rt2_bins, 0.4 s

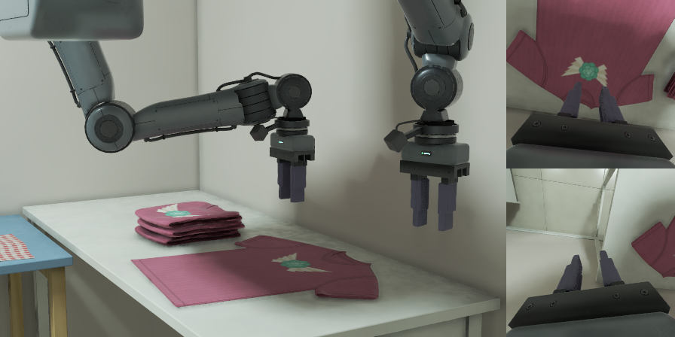R 459 -376 173, 0 0 -100, -30 95 0, 34. L 457 38 149, 0 0 -100, 0 100 0, 34. Base. Camera -374 -1299 437, 48 86 -15, 87 -49 0

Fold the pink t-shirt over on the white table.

0 138 164 112 127 129 153 161 146 151 112 128 129 126 162 128 128 128
